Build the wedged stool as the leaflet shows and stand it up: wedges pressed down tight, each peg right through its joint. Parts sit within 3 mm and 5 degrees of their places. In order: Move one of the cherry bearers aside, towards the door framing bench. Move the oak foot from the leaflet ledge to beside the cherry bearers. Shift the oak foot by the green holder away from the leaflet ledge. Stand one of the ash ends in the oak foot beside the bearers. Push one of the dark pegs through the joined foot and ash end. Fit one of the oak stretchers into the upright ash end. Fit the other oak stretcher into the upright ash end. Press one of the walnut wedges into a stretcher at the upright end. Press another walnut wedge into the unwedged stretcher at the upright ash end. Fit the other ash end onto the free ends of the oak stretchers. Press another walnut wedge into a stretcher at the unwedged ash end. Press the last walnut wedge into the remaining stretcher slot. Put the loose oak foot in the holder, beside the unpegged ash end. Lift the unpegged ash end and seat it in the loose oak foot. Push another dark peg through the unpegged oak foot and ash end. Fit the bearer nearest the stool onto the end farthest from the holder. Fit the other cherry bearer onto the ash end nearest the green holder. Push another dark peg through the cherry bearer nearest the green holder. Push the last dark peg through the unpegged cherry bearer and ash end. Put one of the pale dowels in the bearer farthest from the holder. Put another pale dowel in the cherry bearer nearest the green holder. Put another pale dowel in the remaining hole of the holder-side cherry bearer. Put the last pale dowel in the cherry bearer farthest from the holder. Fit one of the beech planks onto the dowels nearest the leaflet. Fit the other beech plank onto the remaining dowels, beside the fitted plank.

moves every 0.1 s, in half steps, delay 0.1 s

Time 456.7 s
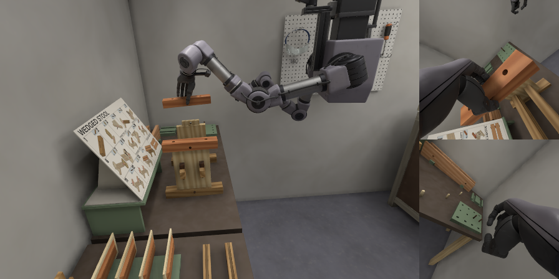C524 R549591624474594520406471515008t515530608i522563610m505543574r489540566l473538559e642608601 L474557509477597503506504400037t515480624i523427626m505427626r487427621l468433610e550553481

L502572569496500505500
L504574558499500504500
L504564542499500504500
L502546520
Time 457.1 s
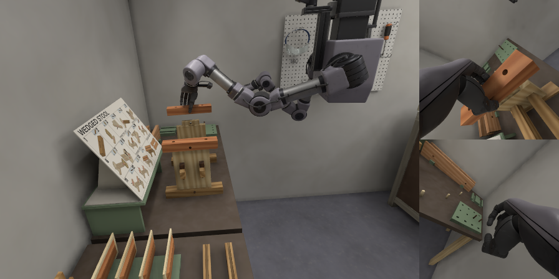C524 R549591624474594520406471515008t515530608i522563610m505543574r489540566l473538559e642608602 L474573522475597501506502400037t515480624i523427626m505427626r487427621l468433610e555561490

L500526506
L502510501
hold
L500500500
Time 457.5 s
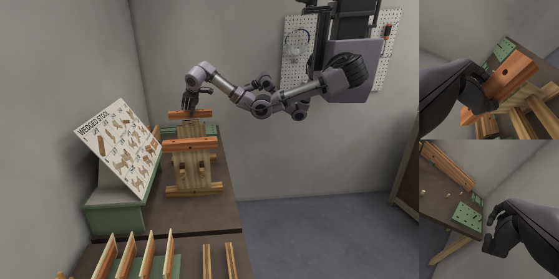C524 R549591624474594520406471515008t515530608i522563610m505543574r489540566l473538559e642608602 L474577523474597501506502400037t515480624i523427626m505427626r487427621l468433610e557563490

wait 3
L497502500
L497504500
L497506500501502498500
L499508502
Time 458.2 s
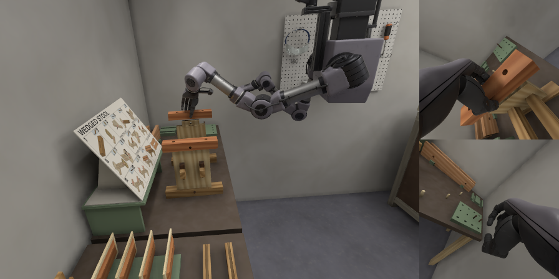C524 R549591624474594520406471515008t515530608i522563610m505543574r489540566l473538559e642608602 L474577523474597501506502400037t515480624i523427626m505427626r487427621l468433610e556563490

L496508502
L497506503500502500500
L499502502
hold
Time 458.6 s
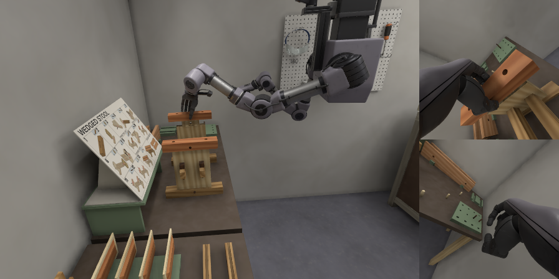C524 R549591624474594520406471515008t515530608i522563610m505543574r489540566l473538559e642608602 L473579523475597502504503400037t515480624i523427626m505427626r487427621l468433610e556563490

L500504500
L500508500
L500510500
L500510500
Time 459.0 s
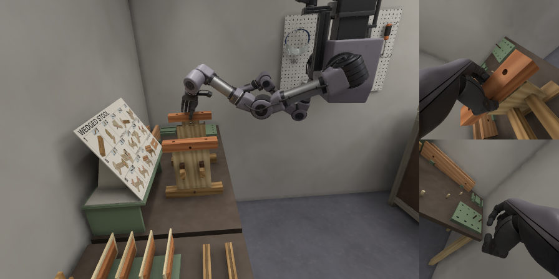C524 R549591624474594520406471515008t515530608i522563610m505543574r489540566l473538559e642608602 L473580523475597502504503400037t515480624i523427626m505427626r487427621l468433610e557564490

L500510500
L500510500
L498510499
L498510499
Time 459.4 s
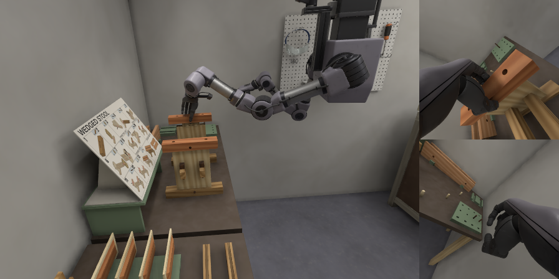C524 R549591624474594520406471515008t515530608i522563610m505543574r489540566l473538559e642608602 L473583523475597502504503400037t515480624i523427626m505427626r487427621l468433610e557565490

L500508500
L500508500
L500510500
L500510500
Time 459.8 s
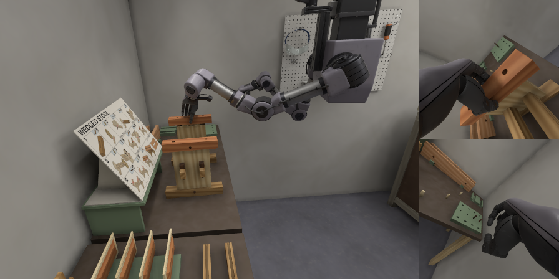C524 R549591624474594520406471515008t515530608i522563610m505543574r489540566l473538559e642608602 L473585523475597502504503400037t514480624i523427626m505427626r487427621l468433610e558566489

L500510500
L500508500
hold
hold
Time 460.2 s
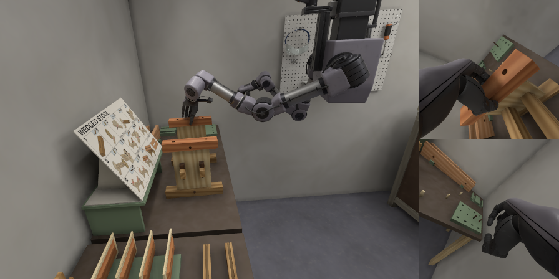C524 R549591624474594520406471515008t515530608i522563610m505543574r489540566l473538559e642608602 L473587523475597502504503400037t514480624i523428625m505428625r487427621l468433610e558566489

hold
Lt502483496i499509498m500506498r500502500
Lt501500500i500501500m500501500r500501500
Lt500501500i500499500m500499500r500499500l500499500
hold
Lt500499500i500499500m500499500r500498500l500498500
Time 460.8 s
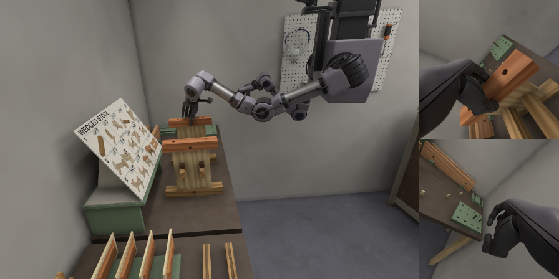C524 R549591624474594520406471515008t515530608i522563610m505543574r489540566l473538559e642608602 L473587524475597502504503400041t514482624i523426626m505426626r487426621l468433610e558567489

Lt500500499i500499500m500499500r500498500l500498500
Lt500504500i500495500m500495500r500495500l499495500
L500500500t500508500i501492500m500492500r499492500l498489500
Lr499492500l498488500
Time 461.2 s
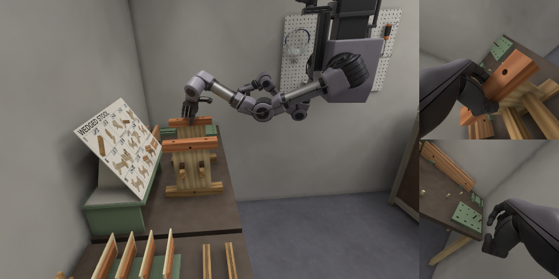C524 R549591624474594520406471515008t515530608i522563610m505543574r489540566l473538559e642608602 L473587523475597502504503400046t514485624i523423626m505423626r486422621l467429610e558567489

Lt501503500r500496500l498491499
Li500499500
Lr500501500
Ll500499500
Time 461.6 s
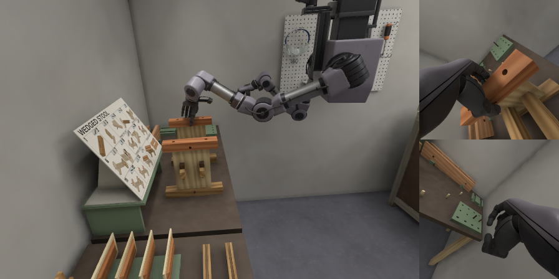C524 R549591624474594520406471515008t515530608i522563610m505543574r489540566l473538559e642608602 L473587523475597502504503400056t515489624i524418626m505418626r486417621l464417609e558567489

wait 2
R497506510503504500500t500498500i500502500 L501492498
R491514526504508498500 L506480500
R486528548507516498500 L511460496
R484540572513522497500 L515446492503498500500
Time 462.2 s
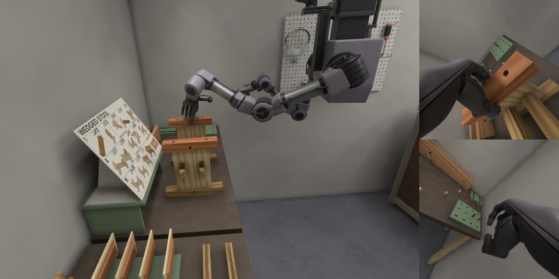C524 R548593628476594523406471519010t515528608i522564610m505543574r489540566l473538559e642608603 L474584523475597502504503400056t515489624i524418626m505418626r486417621l464417609e558566490

R483548582517526496500 L523442472508494499500
R486550588521526494500 L531444453513490500500
R491552586524522494500 L542450434516488500500
R495546577524518494500 L552460429516490500500
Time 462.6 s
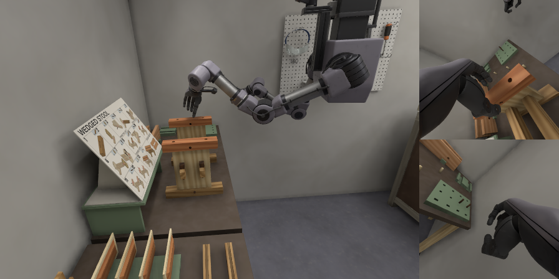C524 R545604647485591539410472532011t515528608i522565610m505543574r489540566l473538559e642607606 L480571516474596507510510401056t515489624i524418626m505418626r486417621l464417609e559572483

R500536560519514495500 L562466432513492500500
R499522538514510499500 L563470443510494501500
R499512520 L552478460507496501500
L532490477
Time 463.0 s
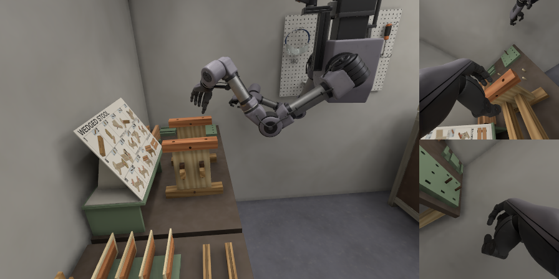C524 R545610659492586550412470537011t515528608i522565610m505543574r489540566l473538559e643606606 L493564503471595514516519403056t515489624i524418626m505418626r486417621l464417609e563580469

L516496490
hold
hold
hold
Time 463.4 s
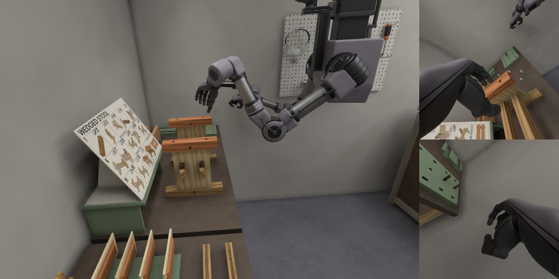C524 R545610659492586551412470537011t515528608i522565610m505543574r489540566l473538559e643606606 L496563501471595514516520403056t515489624i524418626m505418626r486417621l464417609e563581467

B503503504
B511511516
B523521532
R494500495500500500500 B532531546
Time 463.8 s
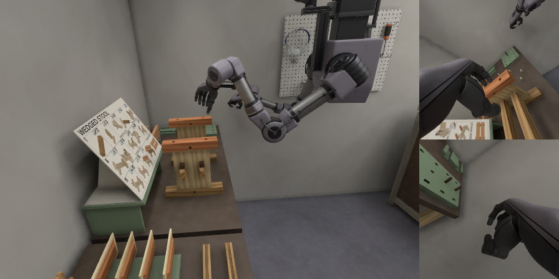C524 R538610654490586550411470534011t515528608i522565610m505543574r489540566l473538559e633606602 L494563494471595514519520404056t515489624i524418626m505418626r486417621l464417609e560581459

B538537553
B538538554
B534534548
B527527538
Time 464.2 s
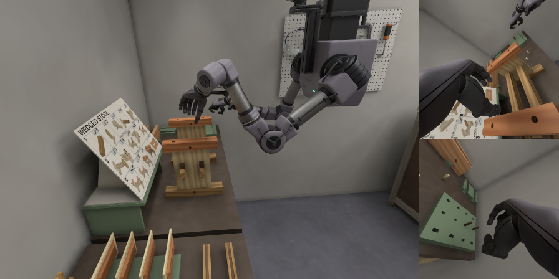C524 R498610620483586549407470520011t515528608i522565610m505543574r489540566l473538559e601606585 L480562456469595509534520408056t515489624i524418626m505418626r486417621l464417609e552581432

R503500503 B516515522
hold
hold
hold
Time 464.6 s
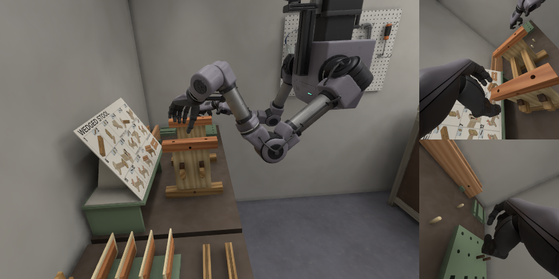C524 R486610607480586547406470515011t515528608i522565610m505543574r489540566l473538559e593606580 L477562441469595507539520410056t515489624i524418626m505418626r486417621l464417609e550581425

hold
hold
hold
R499506510503502500500
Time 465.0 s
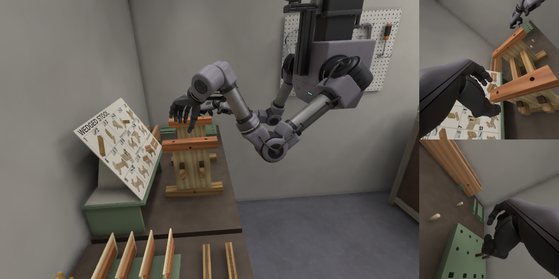C524 R486610608480586547406470515011t515528608i522565610m505543574r489540566l473538559e594606580 L477563442469595507539520410056t515489624i524418626m505418626r486417621l464417609e551581426

R496514520508504499500
R495526540515504497500
R495538556522506495500
R495548569528506495500
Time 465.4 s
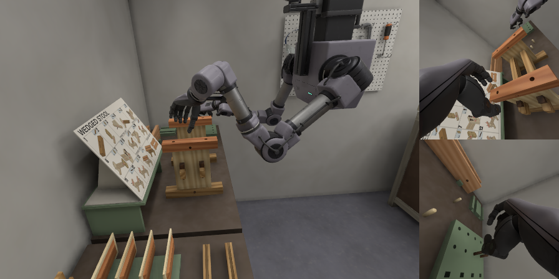C524 R485614614483582555406470515011t515528608i522565610m505543574r489540566l473538559e594606582 L477563442469595507539520410056t515489624i524418626m505418626r486417621l464417609e551581426

R496550567529504493500
R499552564530502492500
R501548555528500492500
R502536538519498493500
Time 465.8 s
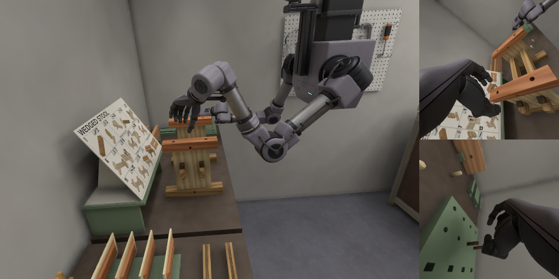C524 R485625630489568572404473511011t515528608i522565610m505543574r489540566l473538559e593605584 L477563442469595507539520410056t515489624i524418626m505418626r486417621l464417609e551581426

R504522524511498493500
R502510510505498497500
hold
R500500500
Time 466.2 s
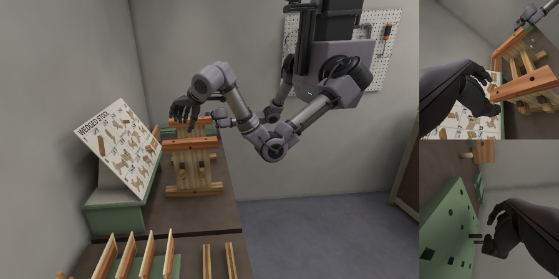C524 R486629634491563577403476508011t515528608i522565610m505543574r489540566l473538559e594604585 L477563442469595507539520410056t515489624i524418626m505418626r486417621l464417609e551581426

hold
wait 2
R502498501
hold
R502500501
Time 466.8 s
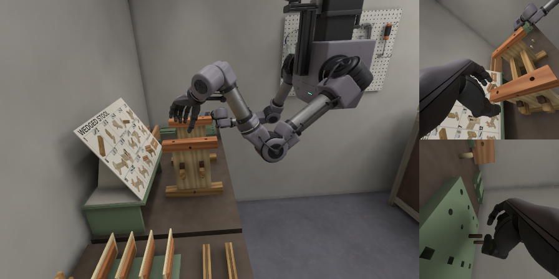C524 R486629634490563577403476508011t515528608i522565610m505543574r489540566l473538559e594604585 L477563442469595507539520410056t515489624i524418626m505418626r486417621l464417609e551581426

hold
hold
R499506507
R498512514499502502500
R495520525
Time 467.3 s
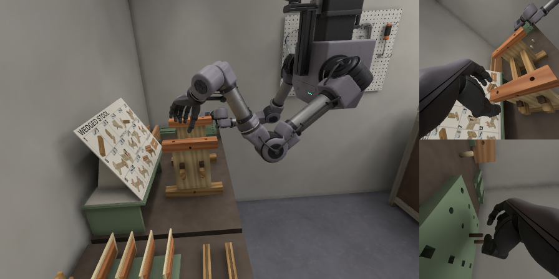C524 R486630636491563577403476508011t515528608i522565610m505543574r489540566l473538559e593604586 L477563442469595507539520410056t515489624i524418626m505418626r486417621l464417609e551581426

R494528532
R496526533
R497522526
R497516519
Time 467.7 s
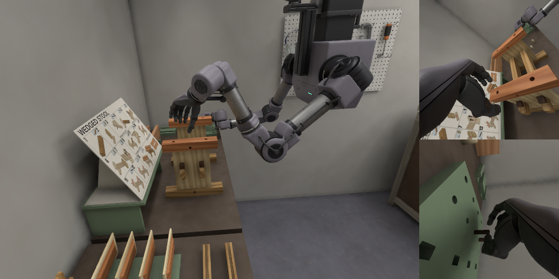C524 R485636642491563577403475509011t515528608i522565610m505543574r489540566l473538559e591602588 L477563442469595507539520410056t515489624i524418626m505418626r486417621l464417609e551581426

R498508512
R500504506
hold
hold
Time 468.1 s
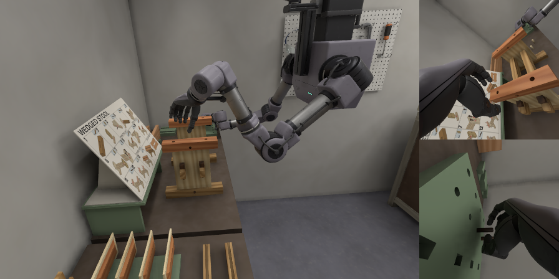C524 R485637644491563577403475509011t515528608i522565610m505543574r489540566l473538559e591602588 L477563442469595507539520410056t515489624i524418626m505418626r486417621l464417609e551581426

hold
Rt500503500i500498500
Rt500506500i499495500
hold
Ri499495500
Ri499495499
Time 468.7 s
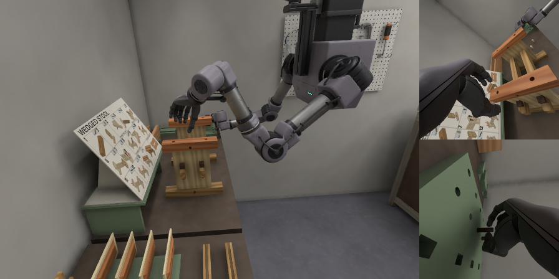C524 R485637644491563577403475509003t515533608i522560610m505543574r489540566l473538559e591602588 L477563442469595507539520410056t515489624i524418626m505418626r486417621l464417609e551581426

Rt500501500i499495500
Rt500502500i499495500
Rt500500499i500499499
Rt501502498i500498497m500500498r500501499l500500499
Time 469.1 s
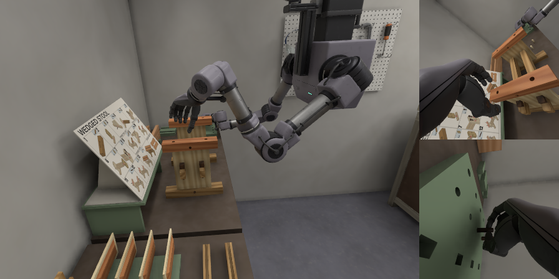C524 R485637644491563577403475509000t515534609i522555610m505543574r489540566l473538559e591602588 L477563442469595507539520410056t515489624i524418626m505418626r486417621l464417609e551581426

Rt501504498i500497497m500500497r500500497l500500497
Rm500500497
Rt501505499i500496499m500500497r500500497l500500498
Rm500500497r500500497l500500498
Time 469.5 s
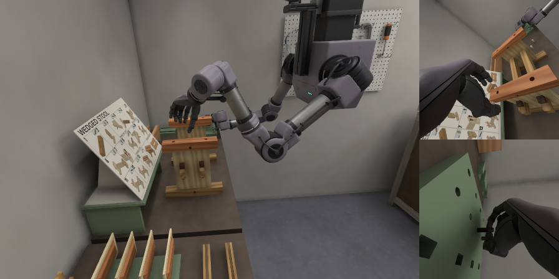C524 R485637644491563577403475509000t515535608i522555609m505543571r489540563l473538556e591602588 L477563442469595507539520410056t515489624i524418626m505418626r486417621l464417609e551581426

Rm500500497l500500498
Ri500495498m500500497r500500497l500500498
R499498502m500500497l500501498 L501498498
R499492502m500500497r500501497l500501498 L509492492
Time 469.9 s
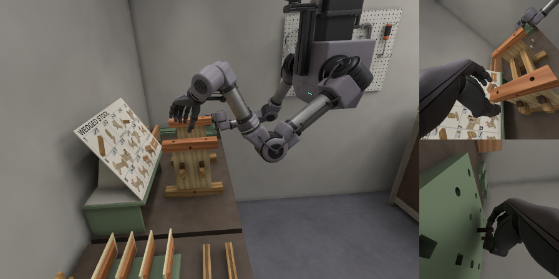C524 R484637644491563577403475509000t515535608i522555609m505544567r489540559l473538554e591602589 L477563442469595507539520410056t515489624i524418626m505418626r486417621l464417609e551581426

R500482500 L521484484500500503500
R500464497t501505498m500501497r500501498l500501498 L543470473502500504500
R498452496 L564460465502502504500
R496456486493496502500 L581458466497504503500
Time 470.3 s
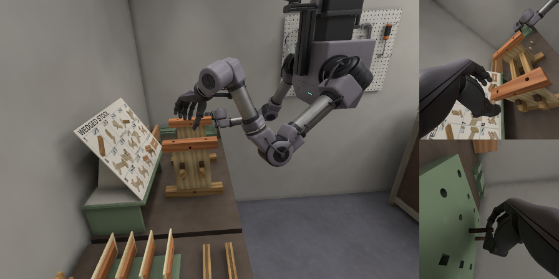C524 R484629644490564577404475509000t515535608i522554609m505544563r488541556l472539551e591601590 L486556437466594508538521410056t515489624i524418626m505418626r486417621l464417609e554581414

R491470474485494506500m500501499r500502499l500501499 L590462474494506500500
R485484459479494509500 L601472483491510495500
R478498442471490512500 L606480489489510491500
R477504437468488513500 L600492495486510488500
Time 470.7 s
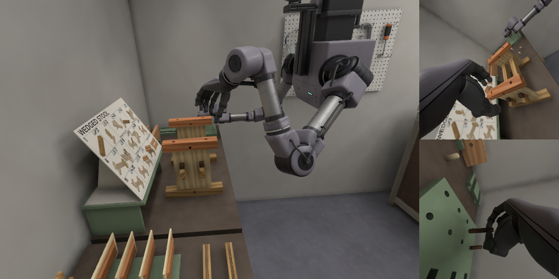C524 R481626634482574565405470507000t515535608i522554609m505545562r488543555l472540550e592602590 L507550432468595503533514407056t515489624i524418626m505418626r486417621l464417609e564577393

R479502435467488514500 L595502502486510488500
R478498432467488514500 L571504502489506488500
R480496431468488513500 L544504500495504491500
R480490431468486513500 L520502501
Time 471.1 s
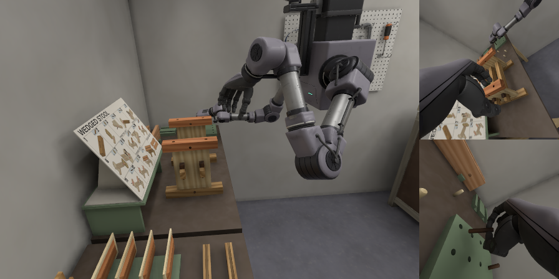C524 R475626619469584543408462507000t515535608i522554609m505545562r488543555l472540550e593603587 L523550432474597496529504404056t515489624i524418626m505418626r486417621l464417609e572572380

R482488428466486513500 L507502501500502497500
R484486429466486513500 L500500500
R484482429468486513500
R488478427468486513500
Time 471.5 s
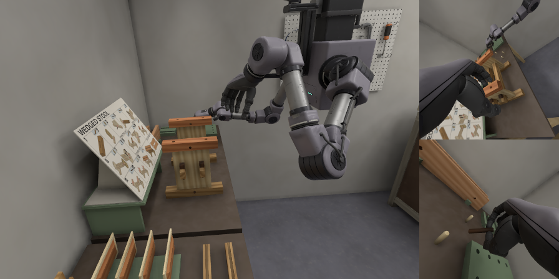C524 R471623602457588518411455508000t515535608i522554609m505545562r488543555l472540550e593605584 L524550432475597496528503404056t515489624i524418626m505418626r486417621l464417609e572571380

R489474426467486514500
R491470427467486514500
R494468427467484514500
R495464428468484513500
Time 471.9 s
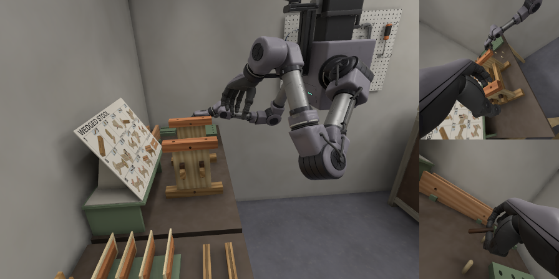C524 R469617584447584491415448510000t515535608i522554609m505545562r488543555l472540550e594606580 L524550432475597496528503404056t515489624i524418626m505418626r486417621l464417609e572571380

R497460429468484513500
R501456430467484514500
R504454430467484514500
R507452433468484513500
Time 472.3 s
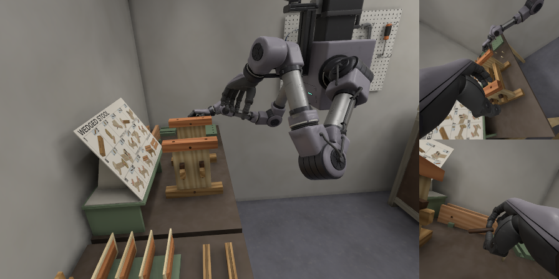C524 R468607568441573466420442514000t515535608i522554609m505545562r488543555l472540550e594608577 L524550432475597496528503404056t515489624i524418626m505418626r486417621l464417609e572571380

R507448433468484513500
R511446437468484513500
R513446438468484513500
R506458443473486511500
